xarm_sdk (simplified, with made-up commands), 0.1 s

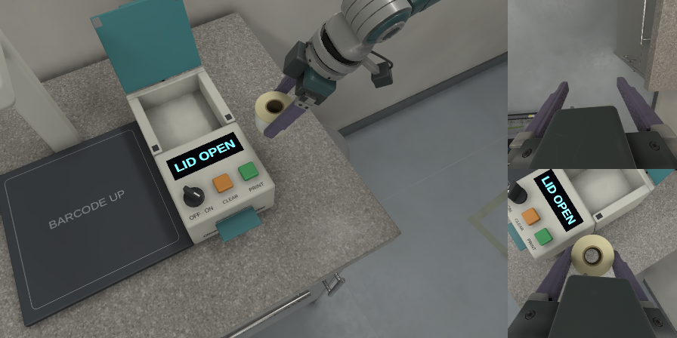R 211 -456 1033, 37 -27 -89, -59 -81 0, 60. L 241 -14 1108, 0 0 -100, 0 -100 0, 80. Camera 401 -144 1514, -21 -43 -88, -89 46 -2
right.set_servo_cartesian([210.6, -455.7, 1032.6, 180.0, -27.0, -36.3])
right.set_gripper_position(633)
left.set_servo_cartesian([240.9, -13.9, 1108.2, 179.9, 0.0, 0.1])
left.set_gripper_position(850)

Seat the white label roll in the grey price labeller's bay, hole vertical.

right.set_servo_cartesian([249.0, -487.5, 1055.6, 180.0, -27.0, -37.3])
right.set_gripper_position(570)
left.set_servo_cartesian([241.0, -14.0, 1108.2, 180.0, 0.0, 0.1])
